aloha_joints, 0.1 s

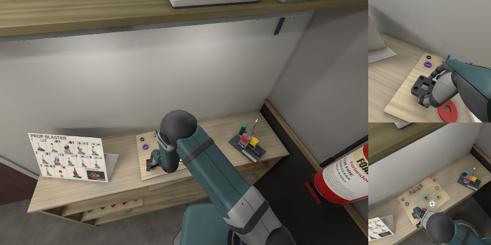R joints -52 62 112 -38 38, 370 443 60, -16 39 -91, 93 38 0, 33, tips 16 14 124, 16 80 125, 6 45 63. Torso joints 781. Base. Head 11 51. Camera 14 188 927, 61 12 -78, 19 -98 0
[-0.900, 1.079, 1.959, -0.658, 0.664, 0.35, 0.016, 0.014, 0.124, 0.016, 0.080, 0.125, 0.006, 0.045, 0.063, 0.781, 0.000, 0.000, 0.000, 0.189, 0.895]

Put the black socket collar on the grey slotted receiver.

[-0.809, 0.979, 2.089, -0.688, 0.667, 0.19, 0.017, 0.037, 0.120, 0.017, 0.058, 0.121, 0.007, 0.045, 0.063, 0.781, 0.000, 0.000, 0.000, 0.189, 0.895]
